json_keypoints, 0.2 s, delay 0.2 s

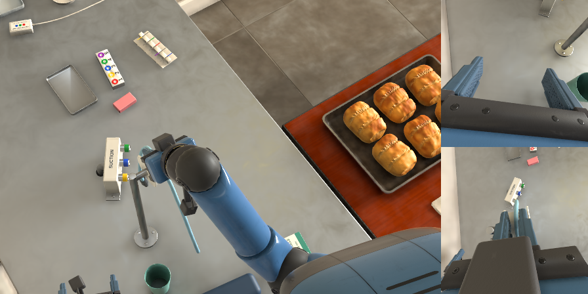R 590 118 1169, 66 16 -73, 19 -98 -5, 16. L 470 329 928, 76 -9 -65, -18 -98 -8, 94. Base. Camera -101 271 2426, 45 -19 -87, -38 -92 0
{"right": {"points": [510.6, 98.7, 1256.5, 586.7, 136.2, 1169.8, 593.4, 100.8, 1167.9]}, "left": {"points": [379.6, 339.7, 1005.4, 460.0, 272.9, 923.4, 480.8, 384.7, 932.0]}, "base": [0.0, 0.0, 0.000]}

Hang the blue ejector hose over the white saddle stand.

{"right": {"points": [511.7, 84.6, 1279.5, 587.6, 128.0, 1194.1, 596.4, 81.6, 1191.4]}, "left": {"points": [379.9, 339.4, 1005.4, 460.2, 272.6, 923.4, 481.0, 384.4, 932.0]}, "base": [0.0, -0.1, 0.000]}
